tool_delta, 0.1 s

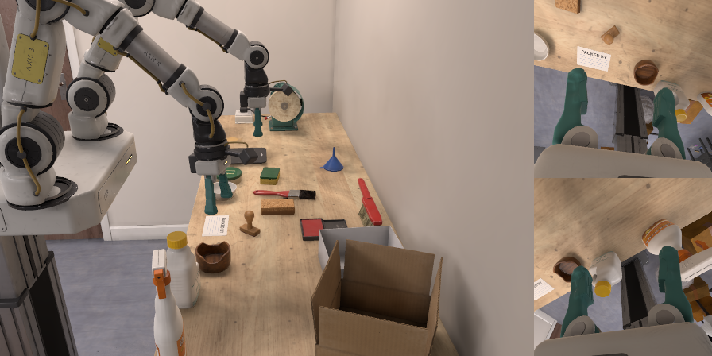R -105 432 848, 7 99 -11, -26 -8 -96, 72. L -34 415 1245, 0 100 0, 2 0 -100, 72. Camera 768, -1 41 91, 100 2 0

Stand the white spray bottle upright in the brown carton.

R490507499493505518500 L500500500
